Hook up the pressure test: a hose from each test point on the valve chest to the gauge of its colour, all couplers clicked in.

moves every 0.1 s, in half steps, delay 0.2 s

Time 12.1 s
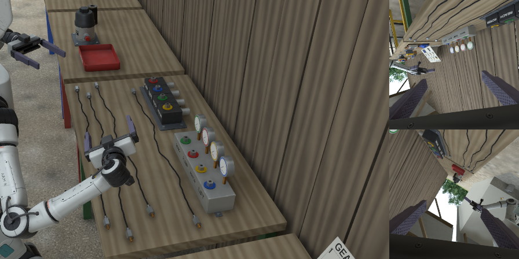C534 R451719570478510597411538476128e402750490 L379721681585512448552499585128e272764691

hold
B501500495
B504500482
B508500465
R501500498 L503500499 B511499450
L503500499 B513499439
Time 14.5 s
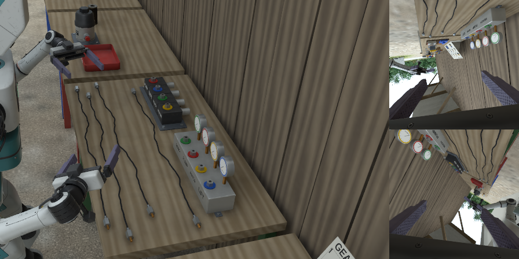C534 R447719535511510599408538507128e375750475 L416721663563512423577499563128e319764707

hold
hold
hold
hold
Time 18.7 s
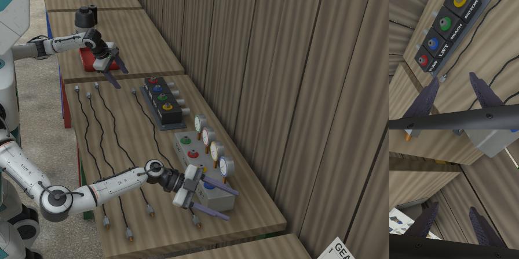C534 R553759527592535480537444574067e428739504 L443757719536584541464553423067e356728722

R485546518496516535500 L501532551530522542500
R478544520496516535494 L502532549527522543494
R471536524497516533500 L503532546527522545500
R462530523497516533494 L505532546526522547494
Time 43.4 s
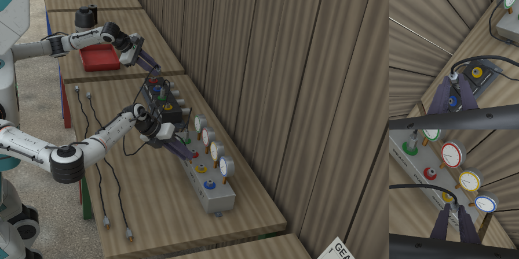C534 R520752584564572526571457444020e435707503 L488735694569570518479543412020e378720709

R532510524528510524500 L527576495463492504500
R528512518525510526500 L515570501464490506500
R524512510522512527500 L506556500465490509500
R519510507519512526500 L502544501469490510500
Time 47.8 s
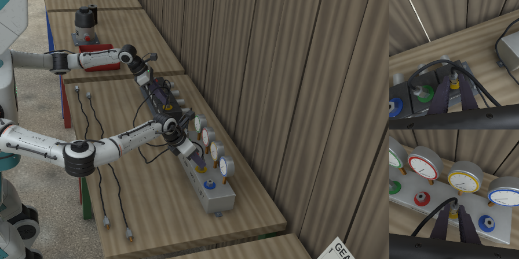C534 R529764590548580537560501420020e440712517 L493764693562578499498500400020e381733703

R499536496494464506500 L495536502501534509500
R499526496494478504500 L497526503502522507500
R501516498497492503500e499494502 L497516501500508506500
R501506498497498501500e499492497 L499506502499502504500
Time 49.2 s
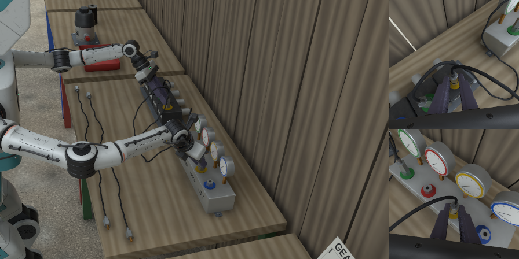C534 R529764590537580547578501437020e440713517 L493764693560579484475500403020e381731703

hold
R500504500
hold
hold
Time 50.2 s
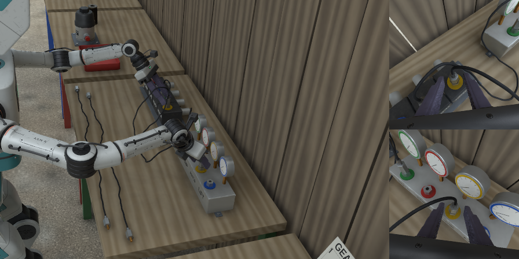C534 R530763590538579547578500437046e440713517 L493764693560578484475500403046e380732704

L500500500
hold
L500498500
R495498496 L496488501
R491496490499500497500 L490476503
R483492481495498490500 L482454504508504496500
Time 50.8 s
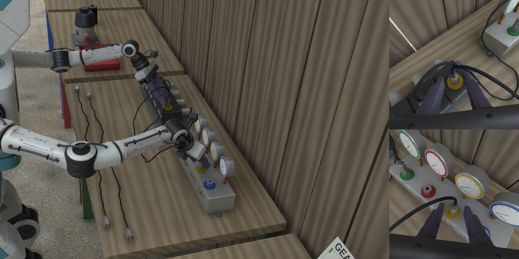C534 R529764590538579547578500437046e440713517 L493764693560578484475500403046e380731704

R475488474491494484500 L471434505517508493500
R467486467486490478500 L461416508527510490500e472472537
R462486463484490473500 L456408510532510488500
R461488461481490470500 L451406513534508488500
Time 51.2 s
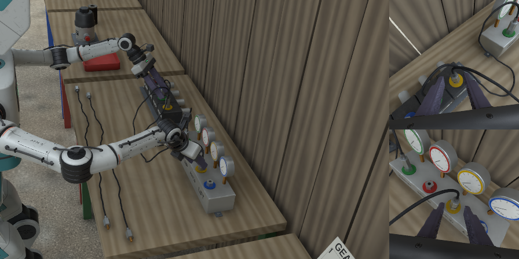C534 R525762585544578544579490439046e436712506 L488752694563577489472509405046e376728710

R461490459478492471500 L449408514535506491500
R462494457478494473500 L445410517536504494500
R462496457474496476500 L440414519535504495500
R464496458471498479500e475490468 L435418524536502500500
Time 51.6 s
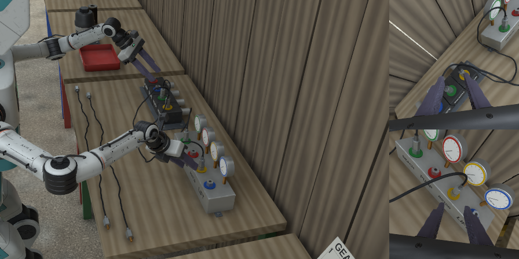C534 R517759576558573536577464448046e428711493 L477731697569572505468536412046e370720716

R466496458469500481500e481488476 L431422527535498504500
R464498458467502484500 L426430529535498508500
R465500456465504490500 L421438532533496514500
R465498456465504496500 L414448536531496519500e477442511
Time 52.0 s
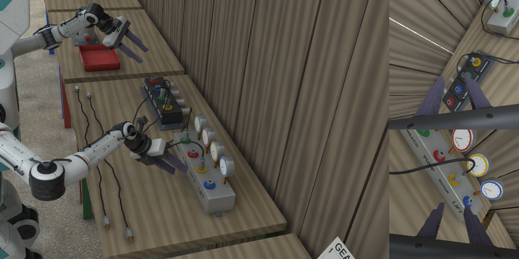C534 R509758567570569521570441459046e423709487 L463713702569568524468559426046e365711720

R465500456464504500500 L410460539530496523500e458430517
R465502454464504506500 L405476543527494526500e442430520
R465502456464504511500 L404496545522494529500e437440518
R465506456466504513500 L406520546519496532500e435458516
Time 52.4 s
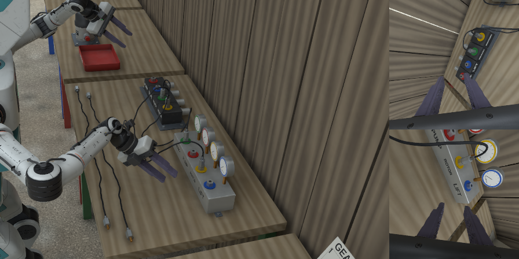C534 R501758557572570501567431475046e423708487 L444703710559569543461570440046e357697724

R465506454465504515500 L411540543516496533500e436470514
R465508454466502518500 L420558540515496535500e444478510
R465508456468502519500 L431572535513498534500e453486507
R467510455470502519500 L441584530513500536500e465490505
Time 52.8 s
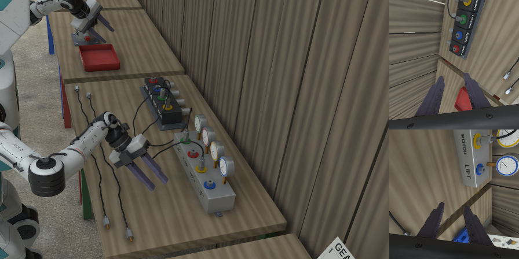C534 R492759545563575478575435493046e425705489 L421710721537574556444566450046e343690727

R466512457469500521500 L449592525511500536500e482498502
R467516455469498523500 L459598522511500536500e500504500
R467516455469498523500 L466602518508500537500e513508500
R468518457471498522500 L472604514508502537500e524506498
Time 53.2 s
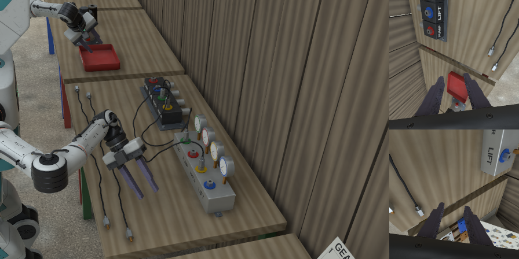C534 R485761537553576463583445506046e427705491 L411727726520576562430556455046e338689728

R470522460473498522500 L477604511508504537500e536502494
R471528460472498524500 L483604507506504536500e548508491
R473532463472496524500 L487600506507504534500e557518488
R478534471472494524500e516504522 L492592504507506534500
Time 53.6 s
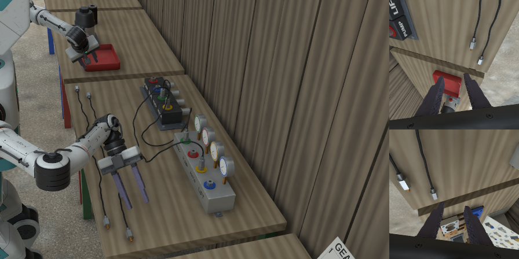C534 R478765527541574447591463517046e428705493 L405750729500574567416537459046e346691726

R484532480472494524500e524492536 L495580502505506535500
R491526489474494525500e527486543 L497564501505508535500
R494522494477494524500e525486543 L498548499503508533500
R497518497483494517500e519492536 L498532499502506524500
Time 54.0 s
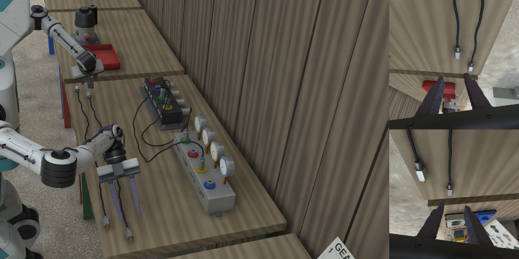C534 R474772522530568433595485527046e433704500 L403769730483568571408515464046e359696722

R499510497488496511500e511500518 L500520500503504516500
R500504500
hold
hold
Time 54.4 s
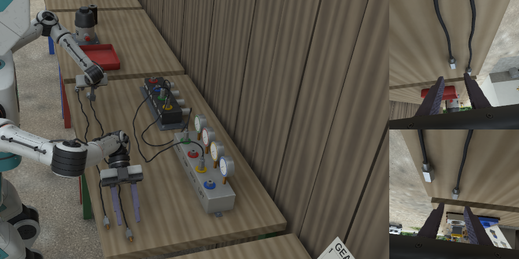C534 R474775521525563426595500531046e436704505 L403776730475563574405500468046e366698719

hold
L501500498
hold
R501508496 L499508502
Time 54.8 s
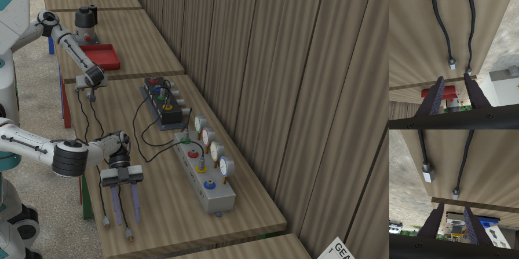C534 R474776521525563426595500531046e436704505 L403776730475563574405500468046e366699719

R504520489499498502500 L497522508
R503532486 L495534509
R503538491 L495540507
R502536494 L498534506
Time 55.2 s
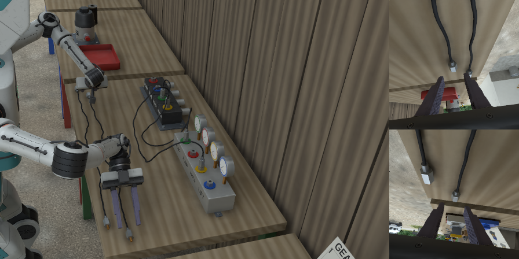C534 R474780519525563426595500532046e435706504 L403780731475563574405500468046e366701720

R501526496 L499524502
R501512498 L500514500
R500504500
hold
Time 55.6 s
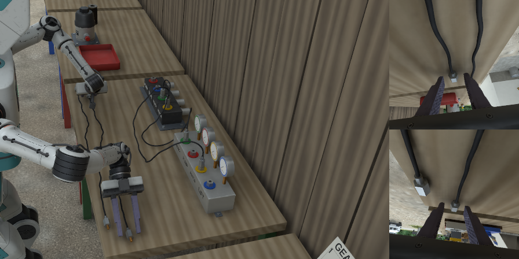C534 R474785518525563426595501532046e436708505 L402786732475563574405500468046e367704719

hold
R500500500500500500460 L500500500500500500460
R500500500500500500460 L500500500500500500460
R500500500500500500460 L500500500500500500460
hold
L500500500500500500473
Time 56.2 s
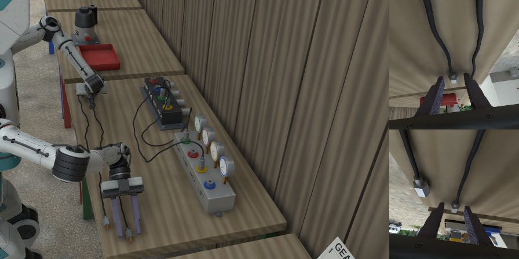C534 R474786518525563426595500532046e436708505 L402786732475563574405500468038e367704719

R500500500500500500475
hold
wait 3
R502490501503502497500 L500494500499498497500
R501478503506502494500 L502486501499496491500
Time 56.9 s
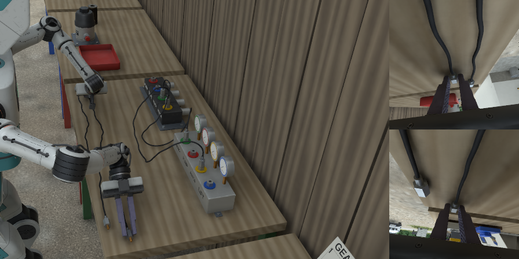C534 R474786518525563426595500532020e436708505 L402786732475563574405500468020e367704719

R502460507513504488500 L504474501498494480500
R506444515520508479500 L506464500497492472500
R510430527525510477500 L510454501497490467500
R514426539525508477500e486468480 L516452503497490465500
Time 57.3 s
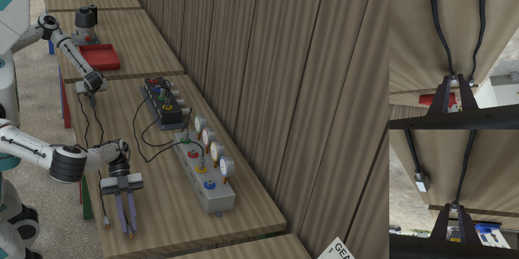C534 R475779520528566431595491530020e433705500 L403782732480566572407510465020e361701722

R517430548525506477500e492468493 L523452506495490465500
R520434553526506475500 L529454508495490466500
R523438557526506475500 L533458507495492466500
R525442562527506478500 L535462508494492464500
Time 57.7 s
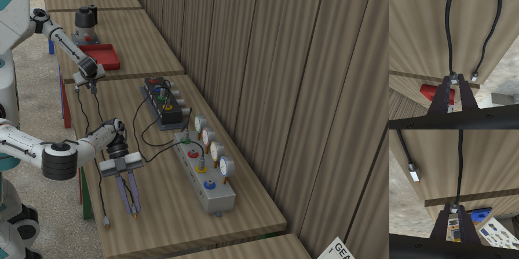C534 R478764529537573443593469520020e431699497 L407771733493572569415532457020e352697726

R526446564527506478500 L539464509494494464500
R528448565527504478500 L543468511493494466500e472494507
R529452567529502478500 L545470509493494466500e475494506
R529456569529502478500 L547472510492494463500e475500506
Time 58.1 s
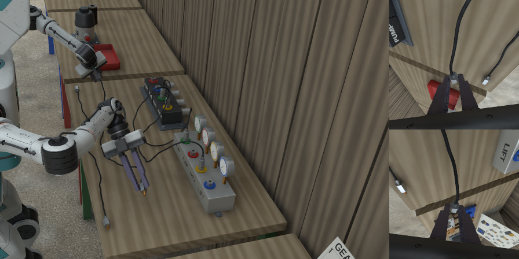C534 R484751542548576456586450508020e432695500 L415763735509575565429551451020e345696728

R529456569529502478500 L549476513489496464500e475504506
R532458573530500481500 L549478513489496464500
R534462573532500481500 L549482513489496464500
R534464573532500481500e507492517 L551484511487498466500
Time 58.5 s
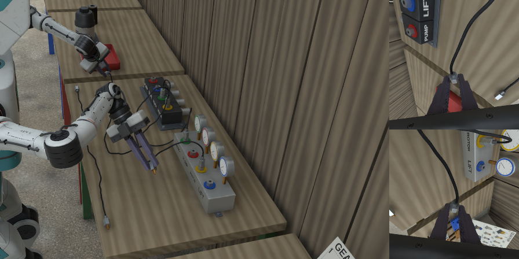C534 R490741557559575472577437494020e433693504 L426757737526575560447563444020e340697729

R536466572533500484500e506492515 L551486511486498468500
R536470574532498486500 L551486511484498467500
R538474574534498488500 L553490512481498468500
R540478575536496489500 L553492512479498469500
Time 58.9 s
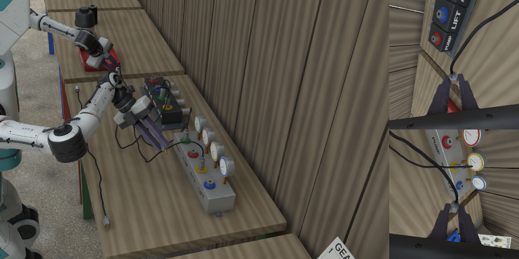C534 R499733575569572492568431475020e435692508 L438754740546572552468568435020e337699730

R542482574536496494500 L552494514478498471500
R544490575537498498500 L552494514476496472500
R546500575537500504500 L551498511472496477500
R546510573535498508500 L553500512469496481500e513502498
